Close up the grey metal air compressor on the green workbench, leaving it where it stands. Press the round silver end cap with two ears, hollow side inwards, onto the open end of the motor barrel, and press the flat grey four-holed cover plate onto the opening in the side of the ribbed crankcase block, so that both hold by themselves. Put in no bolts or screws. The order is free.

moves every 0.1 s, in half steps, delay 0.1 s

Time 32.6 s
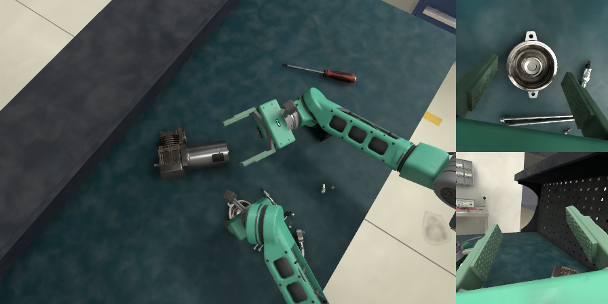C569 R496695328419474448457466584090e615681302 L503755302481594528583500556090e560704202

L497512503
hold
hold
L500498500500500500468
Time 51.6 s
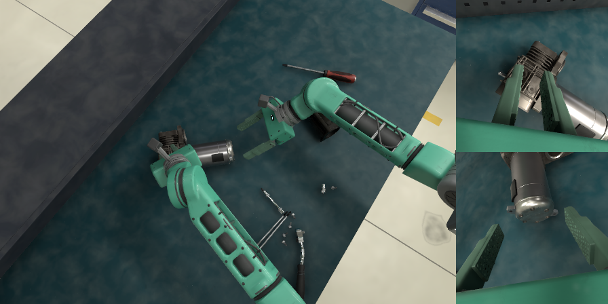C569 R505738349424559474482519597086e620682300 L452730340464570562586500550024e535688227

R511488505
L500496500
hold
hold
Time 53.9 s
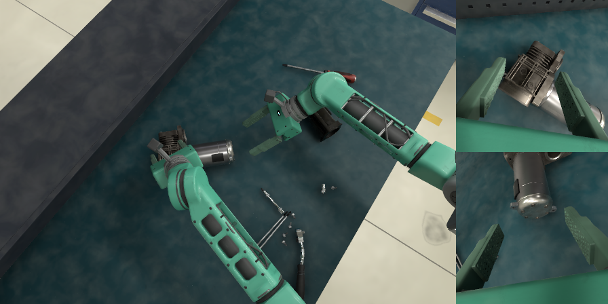C569 R507737350424559474482519597086e621682300 L453728339464570561586500550070e535689227

hold
hold
hold
hold
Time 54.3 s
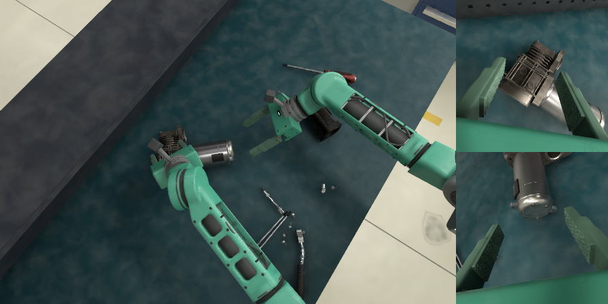C569 R507737350424559474482519597086e621682300 L453728339464570561586500550070e535689227

hold
hold
hold
hold
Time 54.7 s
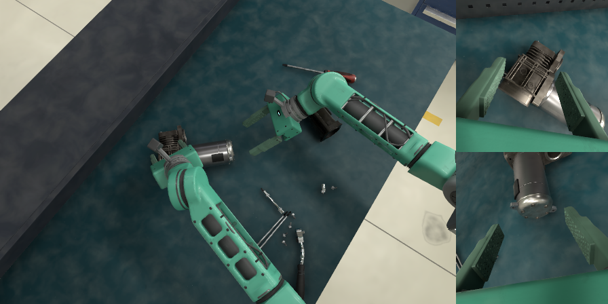C569 R507737350424559474482519597086e621682300 L453728339464570561586500550070e535689227

done
